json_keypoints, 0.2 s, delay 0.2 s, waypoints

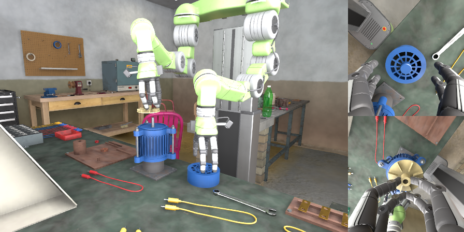R 516 -8 246, -7 11 -99, -86 -50 1, 13, tips 18 -15 146, 18 15 145, -18 4 144, -18 -4 145. L 465 184 74, 0 0 -100, 71 71 0, 121, tips 18 68 146, 18 -68 146, -18 -68 147, -18 68 147. Base. Camera 1076 573 356, -75 -64 -18, -65 76 1
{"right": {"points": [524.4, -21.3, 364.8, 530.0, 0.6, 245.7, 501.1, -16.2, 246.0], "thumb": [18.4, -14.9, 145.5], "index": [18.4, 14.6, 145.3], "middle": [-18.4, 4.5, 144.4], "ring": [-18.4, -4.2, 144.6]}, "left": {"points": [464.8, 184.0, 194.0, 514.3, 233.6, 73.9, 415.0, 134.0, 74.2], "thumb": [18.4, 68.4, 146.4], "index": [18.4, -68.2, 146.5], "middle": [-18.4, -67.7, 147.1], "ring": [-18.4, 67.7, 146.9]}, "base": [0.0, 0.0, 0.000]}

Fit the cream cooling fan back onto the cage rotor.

{"right": {"points": [524.2, -0.9, 352.7, 524.4, 18.5, 233.9, 507.1, 8.4, 233.9], "thumb": [18.4, 20.3, 124.4], "index": [19.4, -35.2, 104.3], "middle": [-18.4, -39.5, 104.4], "ring": [-18.4, 39.8, 104.5]}, "left": {"points": [464.3, 184.2, 190.0, 514.3, 233.3, 70.0, 415.0, 134.3, 70.1], "thumb": [19.0, 68.4, 146.8], "index": [18.4, -68.0, 147.1], "middle": [-18.4, -68.0, 147.0], "ring": [-18.4, 68.6, 145.9]}, "base": [-0.7, -0.3, 0.000]}
